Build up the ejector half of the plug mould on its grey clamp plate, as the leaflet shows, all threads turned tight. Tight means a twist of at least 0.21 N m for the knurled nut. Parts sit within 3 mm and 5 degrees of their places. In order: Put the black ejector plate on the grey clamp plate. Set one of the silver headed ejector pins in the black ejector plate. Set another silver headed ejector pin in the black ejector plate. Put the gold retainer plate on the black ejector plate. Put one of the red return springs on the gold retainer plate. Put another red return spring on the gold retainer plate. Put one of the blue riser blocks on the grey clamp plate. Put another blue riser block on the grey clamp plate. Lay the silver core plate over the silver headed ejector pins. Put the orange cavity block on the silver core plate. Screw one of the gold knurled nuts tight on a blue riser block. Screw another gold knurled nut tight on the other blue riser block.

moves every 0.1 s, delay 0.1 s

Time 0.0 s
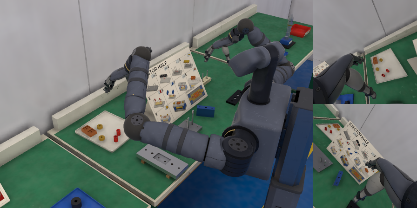C535 R577706640500600500409500541096t515488623i521606624m504606625r487607622l472604602e658712631 L465705572500600500591500460096t515512623i521394624m504394625r487393622l472396602e486687486

hold
B497500494
B490500480
L502499500 B481501463
R505499500 B474501448
R506499499 L506497501 B470502440
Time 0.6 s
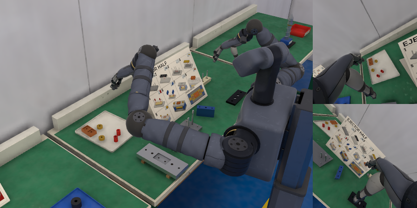C535 R592706639500600500412500548096t515488623i521606624m504606625r487607622l472604602e668712626 L475706580501600500588499452096t515512623i521394624m504394625r487393622l472396602e489687491

R503499499 B469502439
B472501446
B479501460
L496501499 B488500476
R496501501
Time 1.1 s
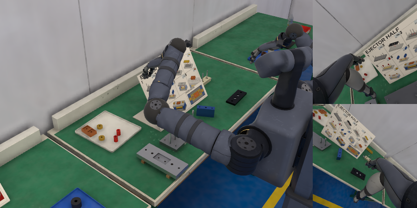C535 R632705631499600500423499564096t515488623i521606624m504606625r487607622l472604602e705712602 L506705597500600500577500436096t515512623i521394624m504394625r487393622l472396602e502687508

R495501501 L496502500
hold
hold
hold
hold
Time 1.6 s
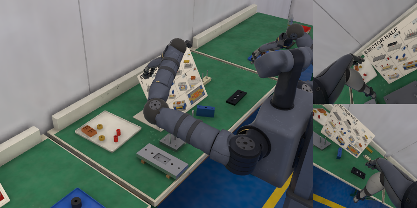C535 R632706631500600500423500564096t515488623i521606624m504606625r487607622l472604602e707712601 L506705597500600500577500436096t515512623i521394624m504394625r487393622l472396602e502687509

hold
hold
hold
hold
hold
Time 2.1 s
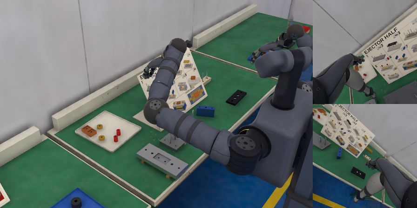C535 R632706631500600500423500564096t515488623i521606624m504606625r487607622l472604602e707712601 L506705597500600500577500436096t515512623i521394624m504394625r487393622l472396602e502687509

Ri501500500r500494501l500499500
Ri502500500m501500500r500467498l502482507
Rm502500500r502439474l505451500
Ri502500500m502500500r502446453l507438474
Rr504471453l505458454
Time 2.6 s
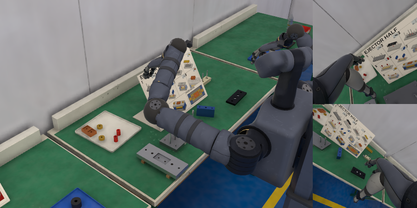C535 R632706631500600500423500564096t515488623i523606624m505606625r487554607l474566608e707712601 L506705597500600500577500436096t515512623i521394624m504394625r487393622l472396602e502687509

Rr502494474l503487462
Rr500499492l501500483
Rr500500495l501500494
R499502504t500507501i500490501m500492500r500500496l500500496
R497506512t500512501i500486501m500488500
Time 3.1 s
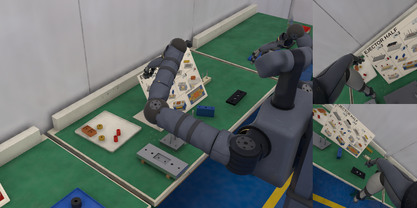C535 R632706631500600500423500564096t515488623i524605625m506606625r490540568l479539561e707712601 L506705597500600500577500436096t515512623i521394624m504394625r487393622l472396602e502687509

R495512522t500509501i500492500m500488500
R493518533t500505500i500496500m500495500e496502504
R491523540500499500500t500503500
R490525542t500512501i499494501m500496500r500501498l501500499
R489528542501499501500t500503500i500499500m500498500r500501499l501500500e493499508
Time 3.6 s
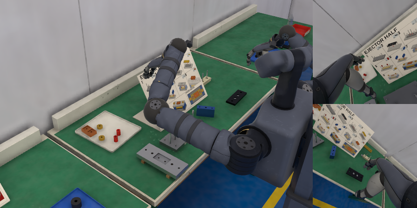C535 R628715647500600499422500563077t515500624i524592626m506594625r490540566l478539559e705712602 L506705597500600500577500436096t515512623i521394624m504394625r487393622l472396602e502687509

R488529540t500510500i500495500m500494500r500501498l500500499e494497508
R487531537t500496499i500502499m501500500r500500501l500500501
R485535533501499500500t500496500m500501500
R484540525i500503500
R485545514501499501500e496499504
